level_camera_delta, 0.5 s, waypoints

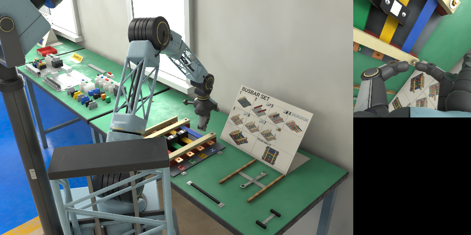R 109 946 1577, 7 98 20, 34 -21 92, 13, tips 0 -19 157, 30 124 157, 0 17 161, -30 121 161. Base. Camera 1066, -2 49 87, 100 4 0

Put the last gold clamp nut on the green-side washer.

R476475493499500500501t500500500i500500499m500499500r500504496
